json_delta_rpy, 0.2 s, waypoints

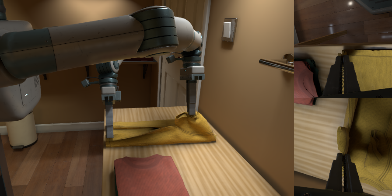R 694 -59 900, 0 -26 -96, -1 96 -26, 5. L 390 -68 824, 1 -46 -89, 0 89 -46, 4. Base. Camera 394 -762 1215, 17 93 -34, 99 -17 3

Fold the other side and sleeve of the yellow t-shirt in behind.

{"right": {"position": {"x": 0.0, "y": 27.4, "z": -9.2}, "rotation": {"roll": -2.9, "pitch": -0.4, "yaw": 0.0}, "grip": 0.05}, "left": {"position": {"x": 0.0, "y": 9.4, "z": -2.2}, "rotation": {"roll": -5.4, "pitch": 0.1, "yaw": 0.0}, "grip": 0.04}, "base": {"forward": -0.2, "left": 0.0, "turn_left": 0.0}}
